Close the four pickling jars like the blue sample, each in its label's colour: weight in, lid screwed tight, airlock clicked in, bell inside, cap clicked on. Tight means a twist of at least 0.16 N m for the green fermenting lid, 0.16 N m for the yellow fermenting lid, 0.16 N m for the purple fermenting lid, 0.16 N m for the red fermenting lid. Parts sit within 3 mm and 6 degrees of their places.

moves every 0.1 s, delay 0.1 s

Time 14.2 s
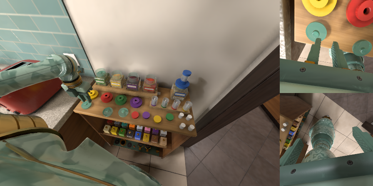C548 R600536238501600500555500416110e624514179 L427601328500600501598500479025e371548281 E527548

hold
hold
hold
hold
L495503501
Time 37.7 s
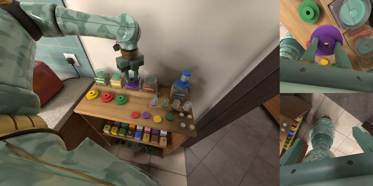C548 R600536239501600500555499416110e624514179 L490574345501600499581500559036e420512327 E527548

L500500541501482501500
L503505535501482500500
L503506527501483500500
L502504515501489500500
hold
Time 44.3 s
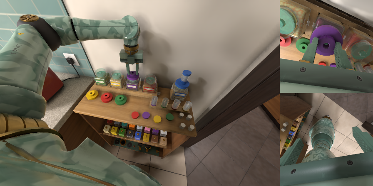C548 R600536238501600500555499416110e623514179 L491580361500600501597500474036e425523331 E527548

L499500499500553500500
L499500499499553500500
L499500499499554500500e500507501
L499500499500553500500
L499500499500553500500
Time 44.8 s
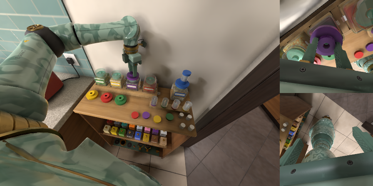C548 R600536239501600500555500416110e623514179 L491581361500600501533501406036e424528332 E527548

L499500500500554500500
L499500500500542500500
L499500500500521500500
hold
hold
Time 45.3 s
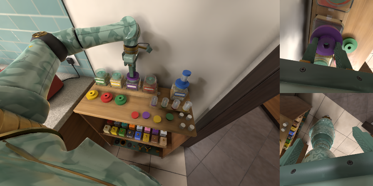C548 R600536239501600500555500416110e623514179 L491581361500600501476501403036e424532332 E527548

L499500500500499500510
hold
L500499499500496500500
L500499499500480500500
L500499499500462500500
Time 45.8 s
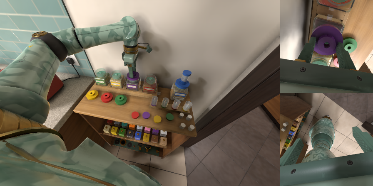C548 R600536238501600500555499416110e623514179 L491581361500600501488501401046e424531332 E527548

L499499500500453500500
L500500500500451500500
L500500499500451500500
L500499499500452500500
L500499499500452500500
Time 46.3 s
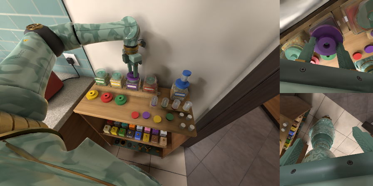C548 R600536239501600500555499416110e623514179 L491581361500600501569500427046e424526332 E527548

L500499500500451500500
L499499500500451500500
L500499500500451500500
L500500499500451500500
L500500499500455500500
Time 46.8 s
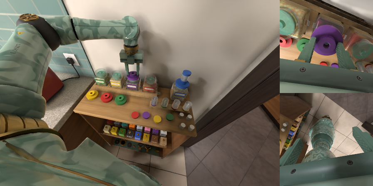C548 R600536239501600500555499416110e623514179 L491581361500600500600500500046e425521331 E527548

L500499499500472500500
L500499500500489500500
hold
hold
L500499499501500500484
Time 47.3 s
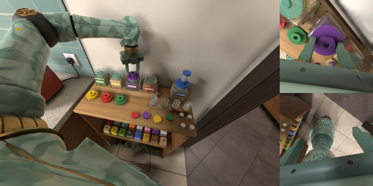C548 R600536239501600500555499416110e623514179 L491581361500600500594500534046e426518330 E527548

hold
hold
hold
L499500500500504499500
L499500499500522499500
L499500499500542500500
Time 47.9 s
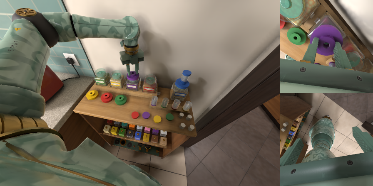C548 R600536239501600500555500416110e623514179 L491581361500600500596500529034e425519331 E527548

L500500499500551500500
L500500499500553500500
L499500499499553500500
L499500499499553500500
L499500499500553500500
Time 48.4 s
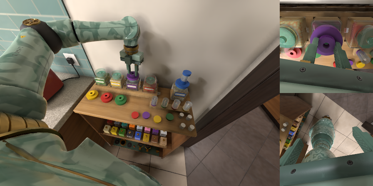C548 R600536238501600500555499416110e623514179 L491581361500600501585500448034e424525331 E527548

L499500499500553500500
L499500499499553500500
L500500499500554500500
L500500499500553500500
L500500500499553500500
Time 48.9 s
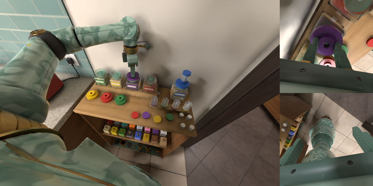C548 R600536238501600500555499416110e623514179 L491581361500600501495501400034e424532332 E527548

L500500500500553500500
L499500500500551500500
L500500499500533500500
L500500499500514500500
hold
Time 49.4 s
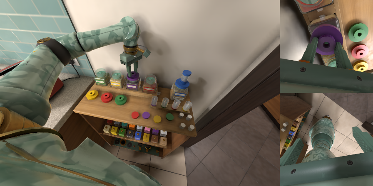C548 R600536238501600500555499416110e623514179 L491581361501600501428501430037e425537332 E527548

hold
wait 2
L500500499500502500510
L500500499500502500509
hold
hold
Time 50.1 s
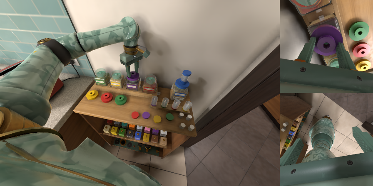C548 R600536239501600500555499416110e623514179 L491581361501600501427501432046e425537332 E527548

L499495500500496500500
L499487500500488500500
L499483499500483500500
L498484496500481500500
L494488492500481500500
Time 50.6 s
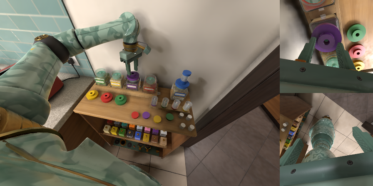C548 R600536239501600500555499416110e623514179 L490577361501600500437501422046e424534332 E527548

L490491488500481500500
L488495486500481500500
L487499484500481500500
L487502484500481500500
L487505485499481500500
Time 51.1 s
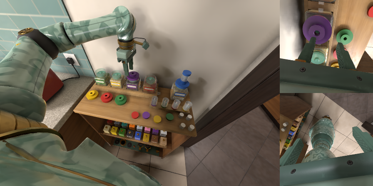C548 R600536239501600500555499416110e623514179 L485574354501600501472501404046e416529329 E527548

L488507486499481500500
L488510486499482500500
L489511486500481500500
L490512487500481500500
L491513488500482500500
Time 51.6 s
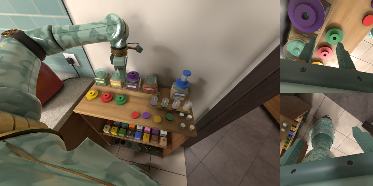C548 R600536239501600500555499416110e623514179 L479579347501600501507501400046e408530326 E527548

L491514489499482500500
L491515489499481500500
L492516490500481500500
L493517491500481500500
L494517492500481500500
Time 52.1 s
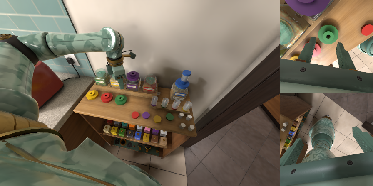C548 R600536239501600500555499416110e623514179 L474587342501600501540500409046e403532323 E527548

L494518492500481500500
L495518494500482500500
L496518495500482500500
L497518496500481500500
L498515498500481500500
